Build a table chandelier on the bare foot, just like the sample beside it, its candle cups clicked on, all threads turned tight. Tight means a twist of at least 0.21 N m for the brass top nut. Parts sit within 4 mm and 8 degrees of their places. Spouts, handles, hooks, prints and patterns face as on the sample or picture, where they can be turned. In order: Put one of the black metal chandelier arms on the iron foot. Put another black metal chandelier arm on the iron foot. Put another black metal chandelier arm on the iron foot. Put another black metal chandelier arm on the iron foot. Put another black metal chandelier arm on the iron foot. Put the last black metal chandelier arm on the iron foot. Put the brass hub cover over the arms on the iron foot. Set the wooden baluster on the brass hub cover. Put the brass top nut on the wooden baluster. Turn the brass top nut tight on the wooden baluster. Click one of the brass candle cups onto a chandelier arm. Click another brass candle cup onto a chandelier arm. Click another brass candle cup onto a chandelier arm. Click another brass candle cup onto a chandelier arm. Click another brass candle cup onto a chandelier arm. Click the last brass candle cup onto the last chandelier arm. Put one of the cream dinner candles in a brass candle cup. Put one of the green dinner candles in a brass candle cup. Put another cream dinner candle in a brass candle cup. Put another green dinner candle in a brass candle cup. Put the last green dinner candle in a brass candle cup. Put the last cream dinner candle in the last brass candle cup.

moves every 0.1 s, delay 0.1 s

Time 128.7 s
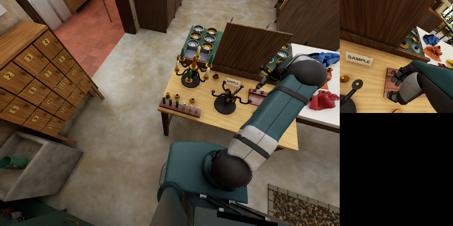C563 R653679394472596492577528558024t515527625i524566625m507566625e599575321

R544508510515523498500
R544508504516523498500
R544508498516522498500
R544508492516522498500
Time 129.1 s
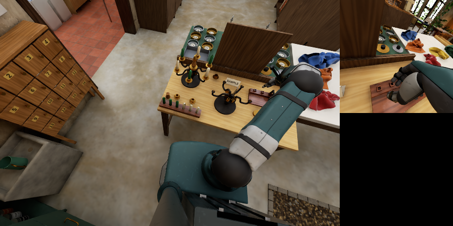C563 R672682398476595523593515533024t515527625i524566625m507566625e606583319

R544508488517522499500
R543508485517522499500
R542510482518521499500
R541513483518520499500
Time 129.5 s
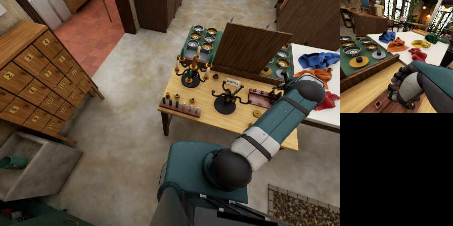C563 R691685394489585552599510504024t515527625i524566625m507566625e612590315

R535518485517518499500
R527521487515514499500
R516519491511510499500
R507515495508506499500
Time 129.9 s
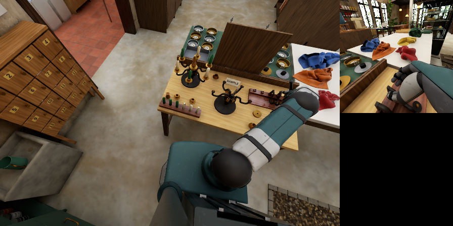C563 R703693390503571570598511485024t515527625i524566625m507566625e617601312

R503508498
hold
hold
hold
hold
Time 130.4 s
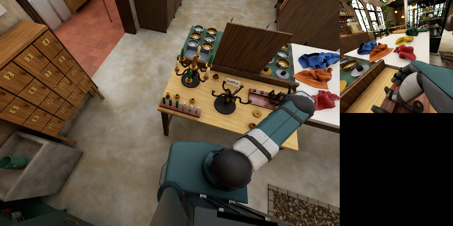C563 R704695389505569572598511483024t515527625i524566625m507566625e617604312

R499503500
R499507500
R500513500
R500517499
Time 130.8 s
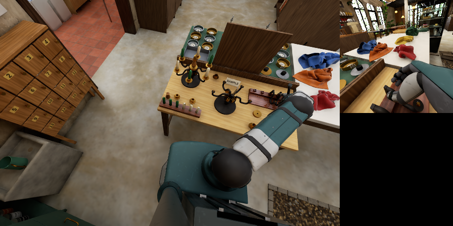C563 R704698389505569572598511483024t515527625i524566625m507566625e617607312

R500514499
R499509500
R499504500
hold
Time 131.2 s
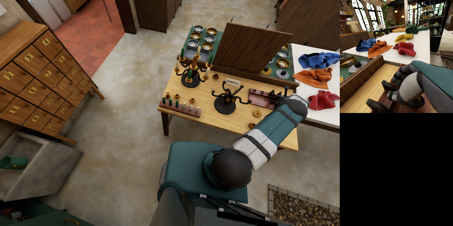C563 R704702389505569572598511483024t515527625i524566625m507566625e617611312

hold
Rt500507500i500496500m500495500
hold
Rt500506500i500496500m500495500
Rt500505500i500496500m500495500
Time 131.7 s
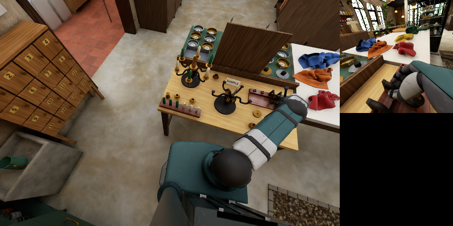C563 R704702389505569572598511483014t515533625i524562625m507562625e617611312

Rt500505500i500496500m500495500
Rt500505500i499495500m500495500
Rt500504498i499499499m500498499
Rt501511496i499496498m499495497
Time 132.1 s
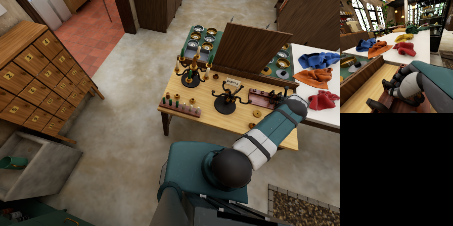C563 R704702389505569572598511483009t515535625i524559626m507558626e617611312

Rt502518493i498493497m499492496
Rt502520492i498491497m499491495
Rt502518493
hold
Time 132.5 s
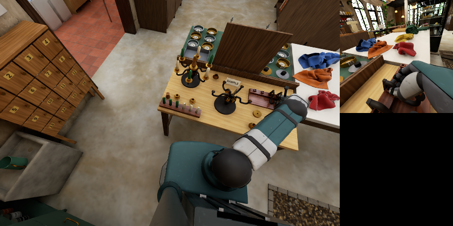C563 R704702389505569572598511483006t515538624i523560625m506558625e617611312

hold
R500494499i499491497
R500488499
R499481499
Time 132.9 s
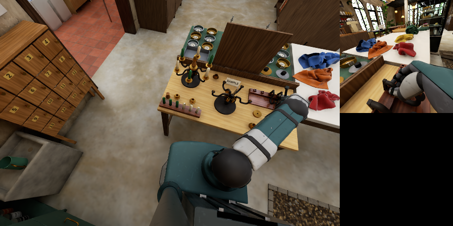C564 R704701389505569572598511483006t515538624i523559625m506558625e617610312

R497474499500499499500
R488469494499499499500
R477466489499498499500
R467470484499497498500
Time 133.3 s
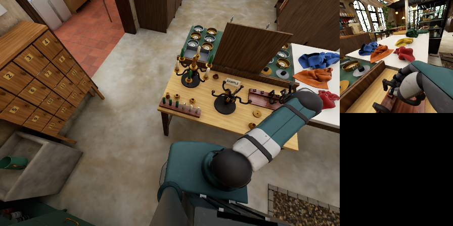C563 R699687386505569572598509484006t515538624i524559625m506558625e615591311

R459478481498497498500
R455485480498496498500
R454489479498496498500t501517494
R453491480498496498500
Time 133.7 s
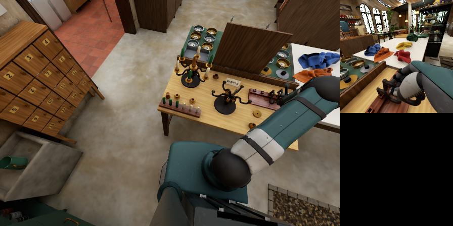C563 R683680378505570571599505489006t515538624i524559625m506558625e611575309

R452492482499496499500
R450493484499495499500
R450493486498494498500
R450493489498494498500
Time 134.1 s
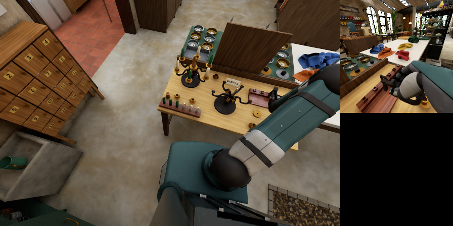C563 R660676368502572569600501496006t515537624i523559625m506558625e603560307

R449493492499493498500
R448493494499492498500
R448493496499492498500
R448493499499491498500
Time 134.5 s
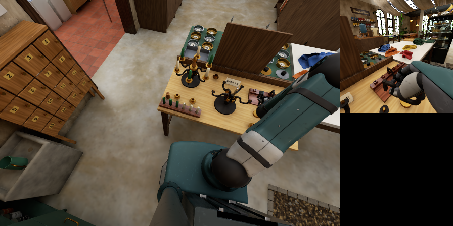C563 R638673364497573568600497507006t515537624i523559625m506558625e595552307

R447494500499490498500
R447495501499489498500
R450498501499489498500
R458506501499491499500
